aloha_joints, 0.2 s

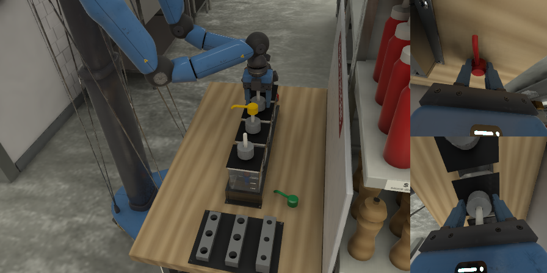R joints -26 17 86 -1 -102 115, 494 -20 182, 1 -1 -100, 100 1 1, 61. L joints 6 5 69 1 -54 -1, 520 257 20, 34 3 -94, -8 100 0, 33. Torso joints 826. Base. Camera 656 -1042 920, -26 71 -65, 96 26 -10
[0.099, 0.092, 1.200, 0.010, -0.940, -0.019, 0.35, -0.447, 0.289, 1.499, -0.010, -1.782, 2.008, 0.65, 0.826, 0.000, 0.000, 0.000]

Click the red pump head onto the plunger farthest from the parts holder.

[0.100, 0.096, 1.191, 0.011, -0.935, -0.020, 0.20, -0.446, 0.290, 1.497, -0.010, -1.781, 2.008, 0.65, 0.826, 0.000, 0.000, 0.000]
